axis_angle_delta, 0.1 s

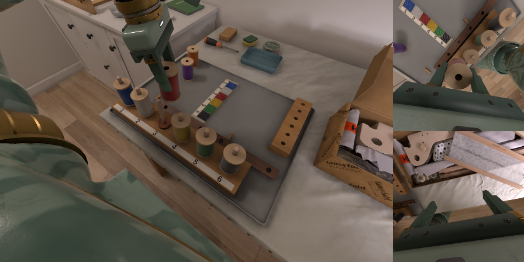R 537 -430 323, 0 0 -100, 0 -100 0, 110. L 397 267 228, 9 -17 -98, -88 -47 0, 51. Base. Head 36 57. Camera 196 42 460, 44 32 -84, 59 -80 0

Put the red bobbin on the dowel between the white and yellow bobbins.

right position: 0.0 0.0 0.0
left position: -1.2 -0.1 0.0; rotation: 0.11 0.08 -0.99 3.6; gripper: 4.1
base: 0.0 0.0 0.0
